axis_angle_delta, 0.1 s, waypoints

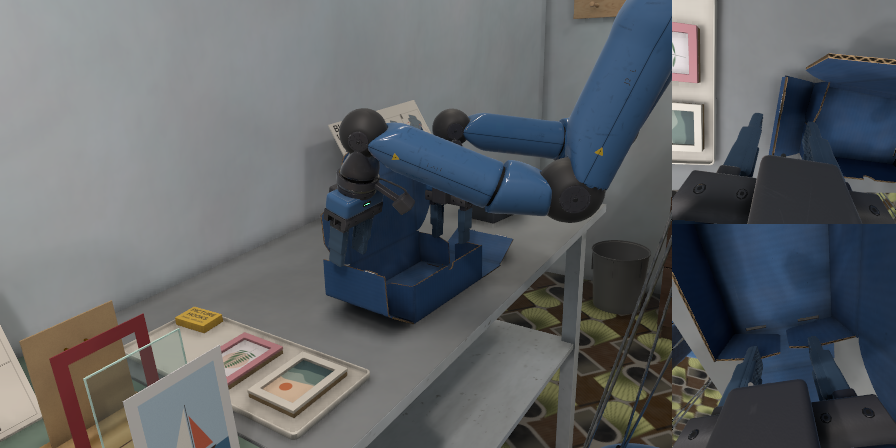R 476 69 82, 2 1 -100, 99 -14 2, 54. L 532 366 145, 27 -9 -96, -15 -99 5, 48. Base. Camera -25 1159 535, 56 -76 -33, -82 -57 -8

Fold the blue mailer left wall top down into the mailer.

right position: -0.3 -0.2 -1.1; rotation: -0.24 0.96 0.18 0.6; gripper: 5.5
left position: 0.3 2.1 0.1; rotation: -1.00 0.02 0.02 3.2; gripper: 4.8
base: 0.0 0.0 0.0
